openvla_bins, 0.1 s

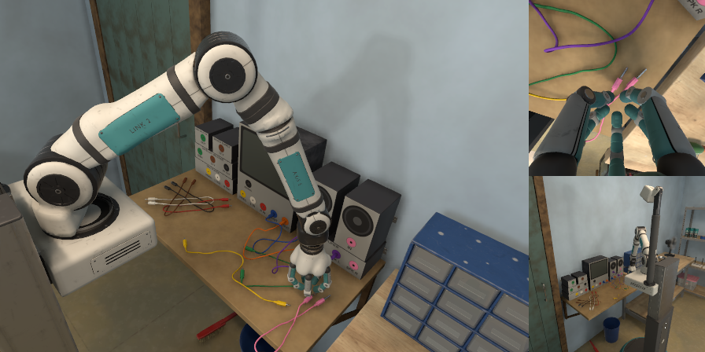R 124 303 954, 3 82 56, 40 51 -76, 24, tips 0 -20 147, 20 -6 147, 12 17 147, -11 16 147, -19 -6 147. Base. Camera 853, 7 -83 -55

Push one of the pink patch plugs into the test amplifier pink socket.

123 132 124 129 131 111 25 128 128 128 127 128 127 127 127 127 129 127 127 130 129 127 128 128 128
